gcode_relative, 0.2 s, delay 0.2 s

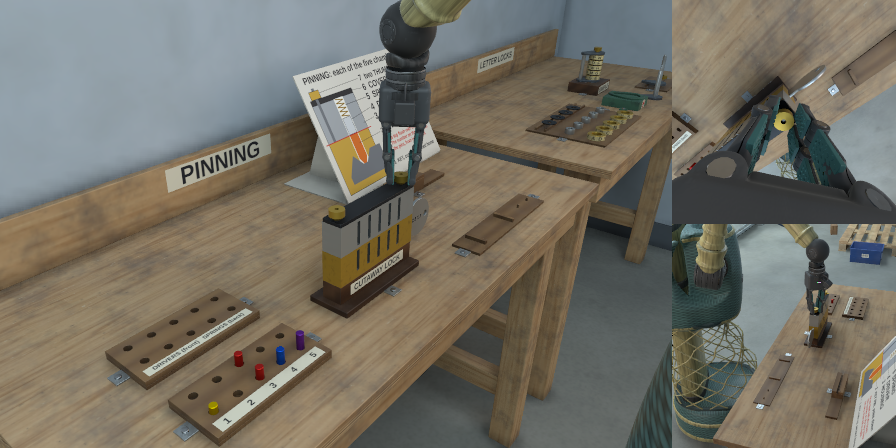R 528 -519 183, 0 0 -100, -97 -25 0, 23. Camera 304 390 564, 31 -83 -46, -94 -35 -1

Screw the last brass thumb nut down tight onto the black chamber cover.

G91 G1 X-0.2 Y-0.7 Z-0.1 A0.2 B-0.3 C-24.1 S14.1
